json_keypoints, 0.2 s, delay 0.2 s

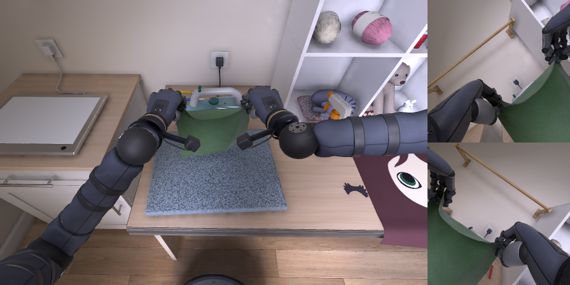R 580 -97 981, 62 17 -77, 74 20 64, 0, tips 16 49 121, 23 58 126, 4 53 124, -13 50 122, -27 52 109. L 572 94 981, 63 -12 -77, -75 14 -64, 0, tips 17 -50 120, 21 -58 126, 4 -53 124, -13 -52 122, -27 -53 110. Base. Head 0 50. Camera 127 0 1368, 64 0 -77, 0 -100 0
{"right": {"points": [505.8, -118.0, 1073.4, 572.6, -99.3, 975.0, 587.4, -95.3, 987.8], "thumb": [15.7, 48.6, 120.7], "index": [23.0, 57.6, 126.2], "middle": [3.8, 53.3, 124.3], "ring": [-12.8, 49.8, 121.7], "little": [-27.3, 51.9, 109.1]}, "left": {"points": [495.9, 108.4, 1073.1, 564.2, 95.7, 974.7, 579.3, 92.9, 987.6], "thumb": [16.8, -49.7, 119.8], "index": [21.2, -58.0, 125.9], "middle": [3.9, -53.4, 123.6], "ring": [-12.9, -51.7, 122.0], "little": [-27.2, -53.4, 109.6]}, "base": [0.0, 0.0, 0.000], "head": [0.000, 0.874]}

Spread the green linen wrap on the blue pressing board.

{"right": {"points": [468.3, -120.0, 1055.9, 537.6, -100.4, 959.4, 552.1, -96.5, 972.7], "thumb": [17.8, 65.8, 112.0], "index": [20.1, 40.1, 119.1], "middle": [4.0, 48.1, 121.2], "ring": [-12.7, 49.7, 121.7], "little": [-27.4, 51.8, 109.1]}, "left": {"points": [458.7, 107.7, 1056.7, 529.7, 94.1, 960.4, 544.4, 91.4, 973.7], "thumb": [18.3, -63.4, 112.3], "index": [19.8, -41.5, 119.1], "middle": [4.3, -49.1, 121.5], "little": [-27.3, -53.3, 109.6]}, "head": [0.000, 0.872]}
